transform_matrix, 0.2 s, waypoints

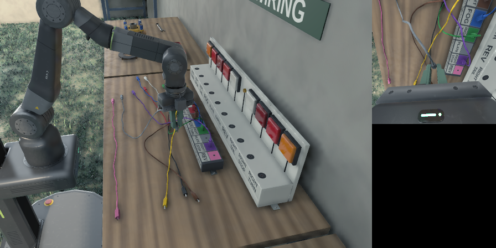R 563 -179 942, 1 -2 -100, 97 25 0, 13. Base. Camera 407 -982 1520, 19 79 -58, 97 -23 0
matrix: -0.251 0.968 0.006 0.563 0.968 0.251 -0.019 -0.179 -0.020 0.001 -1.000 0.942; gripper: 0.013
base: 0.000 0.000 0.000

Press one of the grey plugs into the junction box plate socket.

matrix: -0.297 0.953 -0.051 0.615 0.938 0.301 0.173 -0.159 0.181 0.003 -0.984 0.948; gripper: 0.000
